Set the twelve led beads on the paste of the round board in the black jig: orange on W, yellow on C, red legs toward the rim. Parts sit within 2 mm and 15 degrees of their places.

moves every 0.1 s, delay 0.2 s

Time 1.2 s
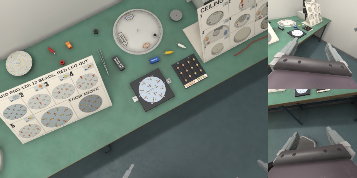C576 R602803248460576551581504558094e627690220 L509802249549526583586499449094e450727211

hold
L501499500 B505502500
B517506500
R500500502 B530510500
L498502505 B535512500
B530510500
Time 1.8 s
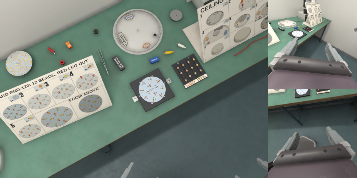C576 R600803254460576551581504558094e625690227 L508801254549526583586499449094e448727218

B516505500
hold
hold
hold
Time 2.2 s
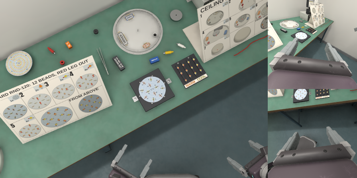C576 R596803265460577550581504559094e622690235 L504803265550527583586498449094e444727225

hold
hold
hold
hold
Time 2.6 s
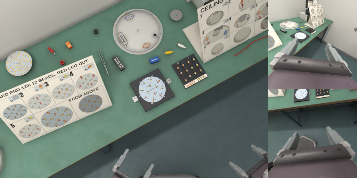C576 R597803263460576551581504558094e622690235 L504802263549526583586499449094e445727225

hold
hold
R501499503
R502499513501499501500
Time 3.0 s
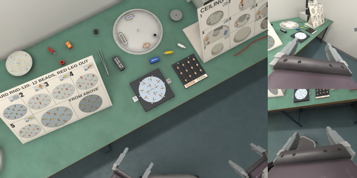C576 R597803263460576551581504558094e622690235 L504802263549526583586499449094e445727225

R504497527502498502500
R505494541503497503500
R504491555504495504500e498504519
R500488568505494505500e495506523
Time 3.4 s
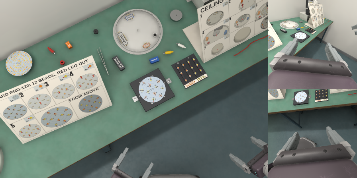C576 R598802274457574551579504561094e622690240 L504802263549526583586499449094e445727225

R494485577505493505500e493507528
R486481584505492504500e489509531
R477477587504492504500e485512532
R468474585503492503500e481515532
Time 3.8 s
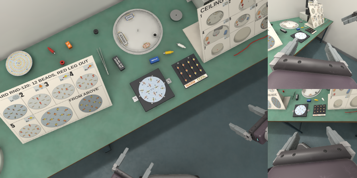C576 R596796307446568550572506569094e619694252 L504802263549527583586499449094e445727225

R460472581503493502500e478517531
R454470573504494501500e476518528
R451469563504496500500e474518524
R451469553504497500500e474518520
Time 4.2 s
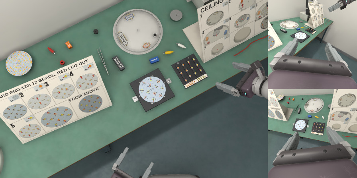C576 R579786342439565545563505578094e610701266 L504802263549527583586499449094e445727225

R455471542505498501500e477517516
R460474532505499501500e480515512
R469479522e483512508
R479486513503501501500e489508505
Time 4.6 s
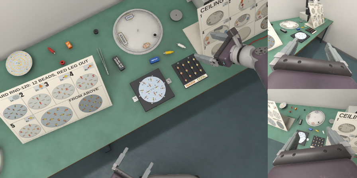C576 R559774362437563545560502580094e600708273 L504802263549527583586499449094e445727225

R490492505e494504502
hold
hold
R502499499
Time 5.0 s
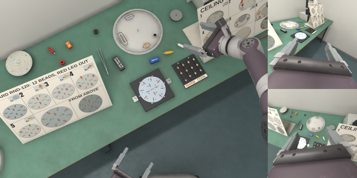C576 R553771366437562547560500580094e597710274 L504802263549526583586499449094e445727225

hold
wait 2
R502498498
hold
hold
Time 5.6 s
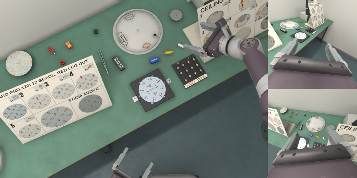C576 R553770366437561548560500580094e597710274 L504802263550526583586499449094e445727225

hold
R501500499 L501500499
R501502499 L501503499
R501507499e500509501 L501507499e499509502
R501512498e500515500 L501511499e500512501
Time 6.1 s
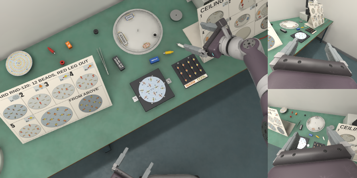C576 R553771366437561548560500580094e597710274 L504803263550526583586499449094e445727225

R501515498e500518500 L501515499e501515501
R502518499e500521500 L501519499e501519500
R502522499e500525501 L501523499e501523501
R501526499e500526501 L500526499e500526501
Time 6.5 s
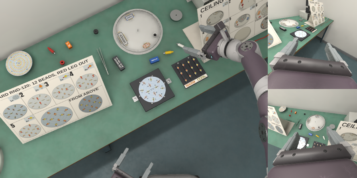C576 R554778366437561548560500580094e597718274 L504810263550527583586499449094e444735225

R500526499e500526502 L500527499e499528501
R501526498e500525501 L501525499e499527501
R501521499e500523501 L501521499e500522501
R501520499e500522501 L501520499e501520501
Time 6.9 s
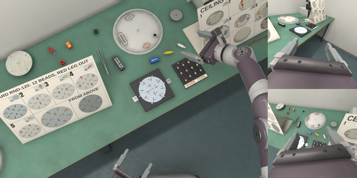C576 R553790366437561548560500580094e597729274 L504822263550526583586499449094e444747225

R501520499e500522501 L501520499e500521501
R501519499e500521500 L501519499e500520501
R501519499e500521500 L501520499e500520501
R501519498e500521500 L501519499e501520501
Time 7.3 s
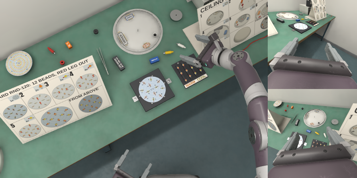C576 R554799366437561548560500580094e597738274 L504831263550526583586499449094e444756225

R501520498e500522500 L501520499e501521501
R501520499e500523501 L501521499e500522500
R501521499e500523501 L501521499e500522500
R501521499e500522501 L501521499e500521501
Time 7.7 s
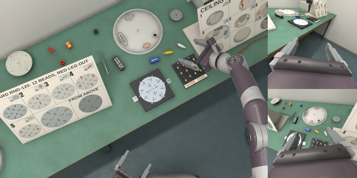C576 R554809366437561548560500580094e597748274 L504841263550526583586499449094e444765225

R501520499e500522501 L501520499e500520501
R501519499e500521501 L501519499e500519501
R501518499e500520501 L500519499e500519500
R501519499e500520501 L501519499e500520501
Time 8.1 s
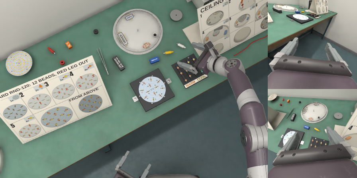C576 R554818366437561548560500580094e597757274 L504850263550527583586499449094e444775225

R501517499e500519500 L501517499e500518501
R501517499e500520500 L501518499e500518501
R501519499e500521501 L500520499e501520501
R501519499e500521501 L501519499e501519501
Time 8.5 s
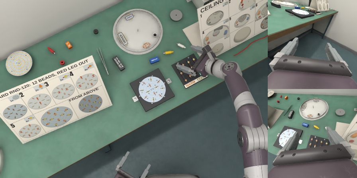C576 R554826366437561548560500580094e597765274 L504858263550527583586499449094e444783225

R501518499e500520500 L501518499e500519501
R501518499e500520500 L501518499e500519501
R501516499e500519500 L500516499e501516501
R501512499e500517500 L500512499e502512501
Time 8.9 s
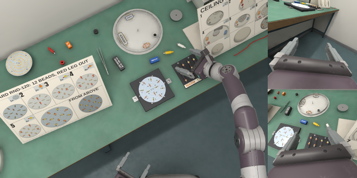C576 R554835366437561548560500580094e597774274 L504867263550526583586499449094e444792225

R501508499e500512500 L501508499e501508501
hold
hold
hold
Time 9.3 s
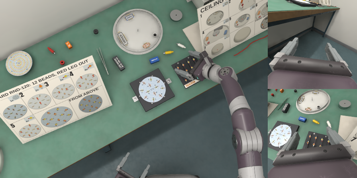C576 R554839366437561548560500580094e597779274 L504871263550527583586499449094e445795225

hold
hold
R501508501500500500460
R502517504500500501460
R503519506500500501460
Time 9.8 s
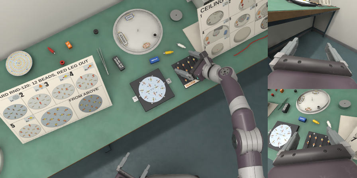C576 R554840366437562548560500580076e597780274 L504871263550526583586499449094e445795225

R503516504500500500468
R502509502
R501503500
hold
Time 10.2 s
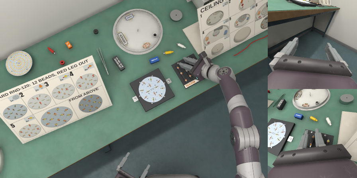C576 R554848368437561547560501580022e597786277 L504871263549527583586499449094e445795225

hold
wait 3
R500502499501500501500
R499504498
R500504498
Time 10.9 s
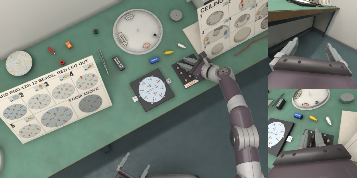C576 R554848368437561547560500580022e597786277 L504871263550526583586499449094e444796225

R501503499
R501502499
hold
hold
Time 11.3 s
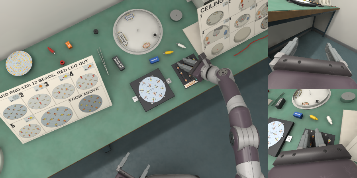C576 R554850368436560548560500580022e597787277 L504871263550526583586499449094e444796225

R501499499500500500486
hold
hold
hold
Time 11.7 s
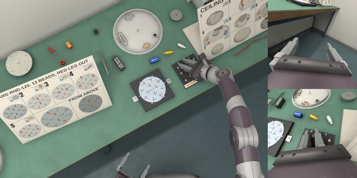C576 R554850368436561548560500580008e597787277 L504871263550526583586499449094e444796225

hold
R500499499500499500497
R500499499500499500506
hold
hold
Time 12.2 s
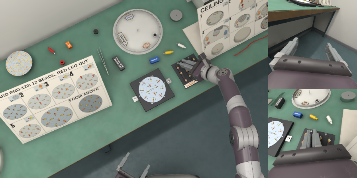C576 R554850368436561548560501580009e597787277 L504871263550526583586499449094e444796225

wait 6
R498494498
R496489495501500500500
R487484486501501501500 L500499499
R476480475
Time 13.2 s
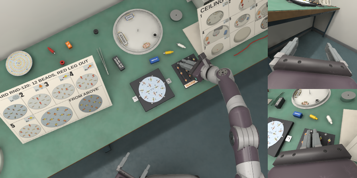C576 R554850368437561548561500579009e597786276 L504871263550527583586499449094e445796225

R471489469500502500500
R468495468499503500500
R467498466499503500500
R467499465500502500500
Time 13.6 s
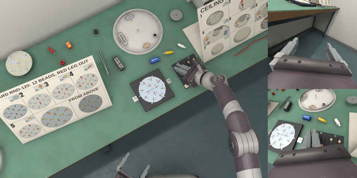C576 R543844358438560551563500578007e590775268 L504871263549526583586499449094e444796225

R466500464500502500500
R467501465499502500500
R473505471499502500500
R480509479500502501500
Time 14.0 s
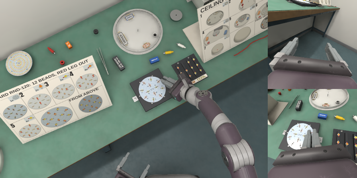C576 R528844343440560553566500575007e582769258 L504871263550526583586499449094e445796225

R489507488
R496503494500500500500
hold
hold
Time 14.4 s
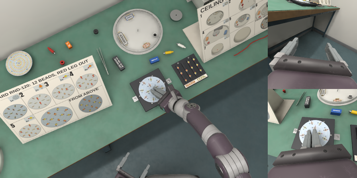C576 R521847335441560554568500573007e579771254 L504871263550526583586499449094e445795225

hold
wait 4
R501498499
hold
hold
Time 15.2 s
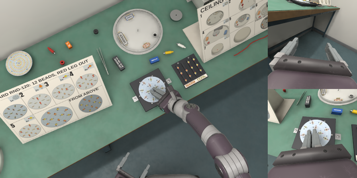C576 R521847335441560554568500574007e579771254 L504871263550526583586499449094e445796225

hold
R502501499
R502503499
R502502499
R501501500
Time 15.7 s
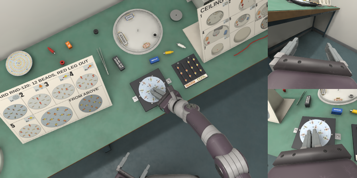C576 R521848335441560554568500574007e579771254 L504871263550526583586499449094e445796225

R501501500
hold
hold
hold
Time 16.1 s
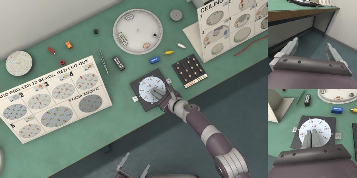C576 R521849335441560554568500574007e579772254 L504871263550526583586499449094e445796225

R501498498
hold
hold
R501500499
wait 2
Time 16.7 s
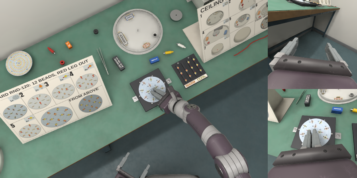C576 R521849335441560554568500574007e579772254 L504871263550526583586499449094e445796225

hold
R501499499500500500515
hold
hold
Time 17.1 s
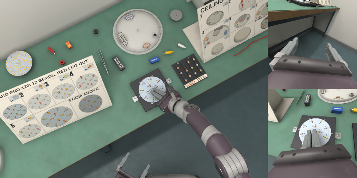C576 R521849335441560554568500574022e579772254 L504871263550526583586499449094e445796225

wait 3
R502494500
R506489502
R516487507
R526489512500501500500
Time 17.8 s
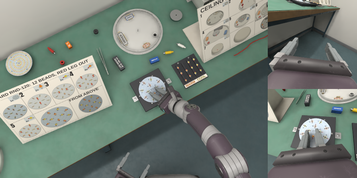C576 R522848335441560554568500574022e580770254 L504871263550526583586499449094e445796225

R535493517
R541497520500501499500
R543499521499501499500
R543499521
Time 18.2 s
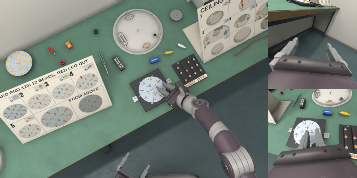C576 R534844341442561554568500573022e587768257 L504871263550526583586499449094e445796225

R543501521500501500500
R541503520
R534506516500501499500
R526508512
